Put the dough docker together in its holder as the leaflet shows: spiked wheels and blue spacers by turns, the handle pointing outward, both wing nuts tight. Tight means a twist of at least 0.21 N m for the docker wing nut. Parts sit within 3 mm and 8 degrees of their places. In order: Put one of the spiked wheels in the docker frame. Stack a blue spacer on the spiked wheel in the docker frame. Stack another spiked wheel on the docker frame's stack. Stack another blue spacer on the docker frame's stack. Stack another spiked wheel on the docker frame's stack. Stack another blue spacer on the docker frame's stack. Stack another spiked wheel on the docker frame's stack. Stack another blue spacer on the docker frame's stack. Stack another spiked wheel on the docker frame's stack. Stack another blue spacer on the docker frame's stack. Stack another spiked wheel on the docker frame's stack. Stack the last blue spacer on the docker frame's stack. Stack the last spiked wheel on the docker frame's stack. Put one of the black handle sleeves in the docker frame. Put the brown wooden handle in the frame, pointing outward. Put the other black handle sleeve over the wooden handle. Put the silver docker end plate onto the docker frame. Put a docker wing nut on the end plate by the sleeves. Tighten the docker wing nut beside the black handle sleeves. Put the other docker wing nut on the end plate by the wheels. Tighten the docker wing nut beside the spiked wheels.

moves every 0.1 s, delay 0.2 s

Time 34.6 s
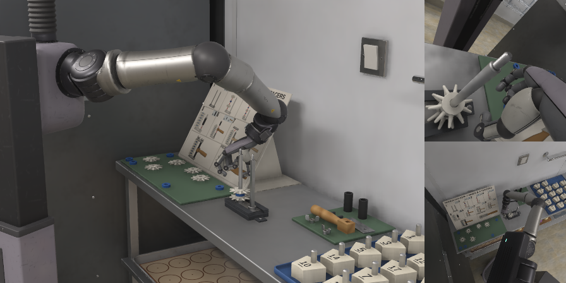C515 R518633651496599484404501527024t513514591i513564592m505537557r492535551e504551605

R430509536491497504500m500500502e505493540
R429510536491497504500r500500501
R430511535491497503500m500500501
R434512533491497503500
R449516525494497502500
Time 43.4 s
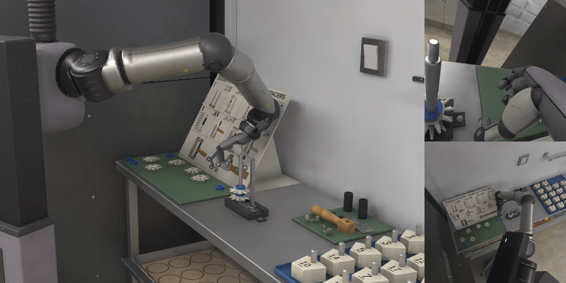C515 R514632657494593464402500517031t512509591i513569591m505537560r492534553e507547623

R443507565503503499500
R443507565503503500500
R443508565503503500500
R443508565503503499500
R443508565504503499500
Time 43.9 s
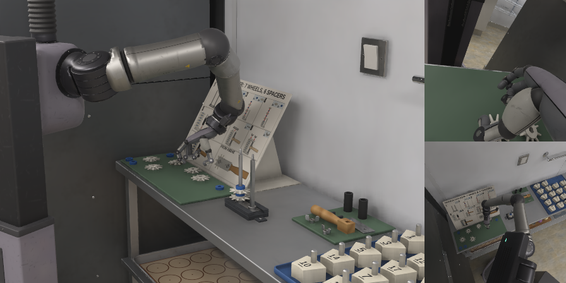C515 R491635683494594468402501521032t513509591i513569591m505537562r492534556e505547641

R444508564504504499500
R446509561
R458513548503503499500
R470517533
R484515517
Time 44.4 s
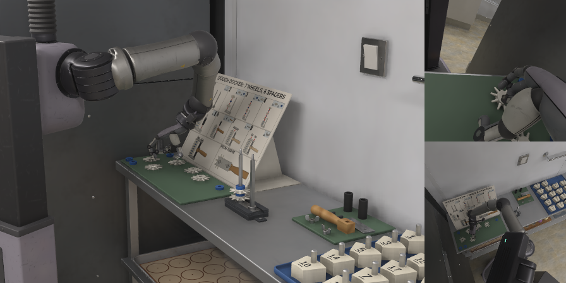C515 R469638709494596471403501525032t513509591i513569591m505537562r492534556e497550662

hold
hold
hold
hold
R501504500500501500500
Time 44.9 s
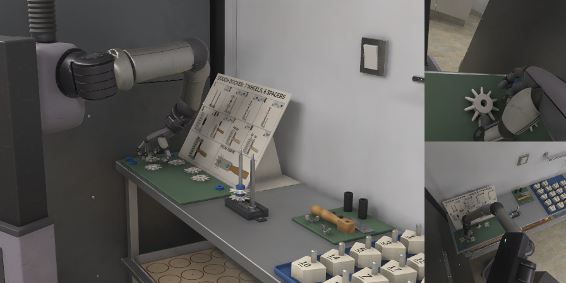C515 R461643718494596473404501527032t513509591i513569591m505537562r492534556e492555669

R502509501500502500500
R502513501
R501513501
R500510500
hold
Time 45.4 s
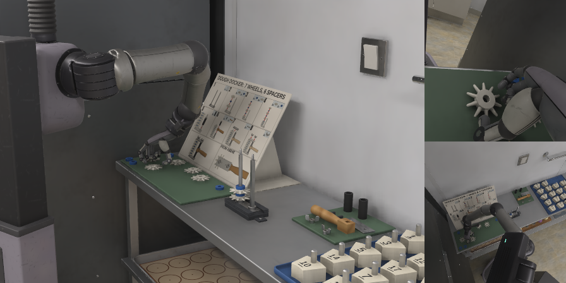C515 R462646718493596473404501528032t513509591i513569591m505537562r492534556e492557669

hold
Rt499500500
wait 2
Rt501504499i501495500
hold
Ri501495500
Rt500505500i500495500
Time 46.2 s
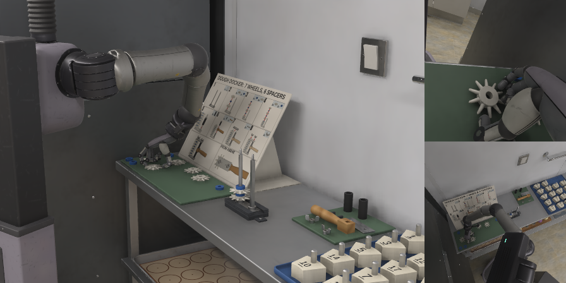C515 R462648718494596473404501528032t512509591i513569591m505537562r492534556e492559670

Rt500504500i500495500
Ri500495500
Rt501500500i500499500
Rt500500499i500498500m500500499r500500499
Rt500501499i500498499m500500497r500500497
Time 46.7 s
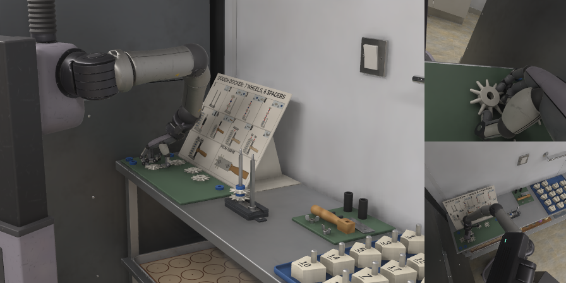C515 R462648718493596473404501528021t513515590i514561591m505537562r492534556e492559670

Rt500503500i501496499
Rm500500497
Rt500503500m500500497r500500498
Rt500504499i500496499r500500498
Rt500504499m500500497r500500498
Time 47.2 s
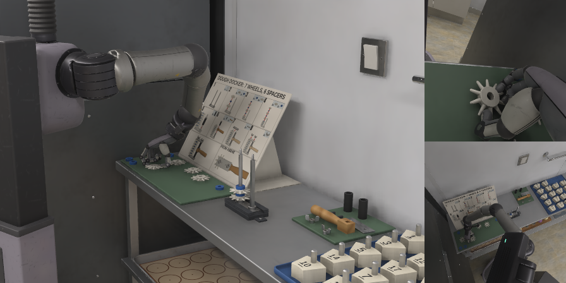C515 R462648718493596473404501528020t513516590i514559591m505537559r492534553e492559670

Rr500500498
Ri501495499m500500498
R499497499t501503499r500501498
R502489495
R508480489
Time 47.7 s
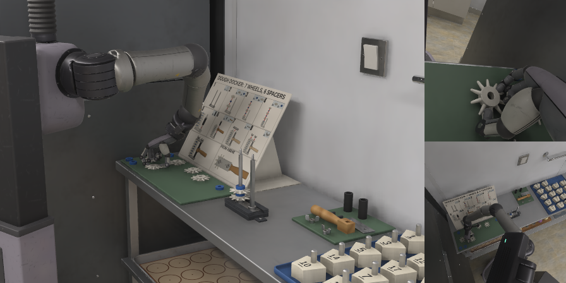C515 R462648718493596473404501528018t513518590i514559591m505537555r492534550e492559670

R521471473
R533467457
R542464445501500500500
R546464439
R547463438501500500500
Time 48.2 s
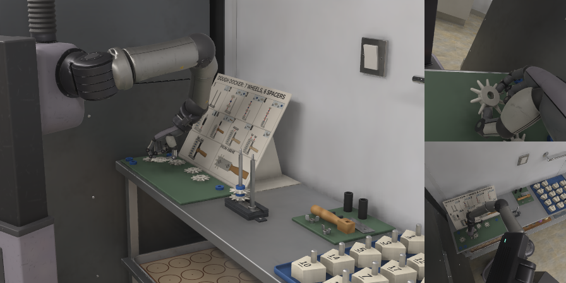C515 R470639709494596473404502528018t514518590i514559591m505537555r492535549e497552662

R547463438
R546463438e508484428
R547463437500500500500
R547464437
R547464437
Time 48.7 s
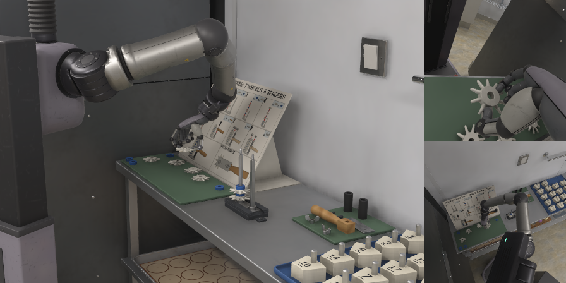C515 R488626686494597475404501529018t514518590i514559591m505537555r492535549e504541634

R548465437
R548467437
R549475436500500500500
R548484437e492521461
R541494447e495522473
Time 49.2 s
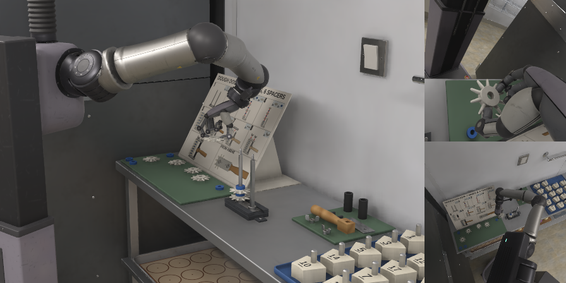C515 R508611661494597476404501529018t514518590i514559591m505537555r492535549e502541607

R531501459e498517485
R518507475t499503499r500501499e499508494
R509510488e501504500
R503513495e502502503
R501514499499499499500
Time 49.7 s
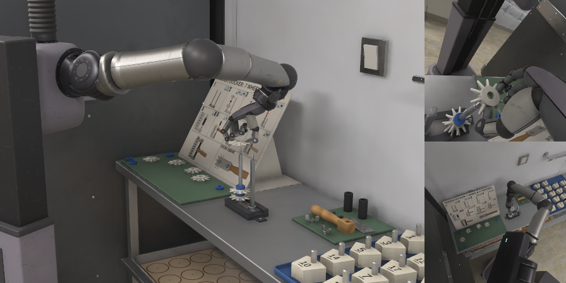C515 R524609640493597477404500529017t514518590i514559591m505537555r492536548e500548596

R500511500
R499506500
hold
hold
hold
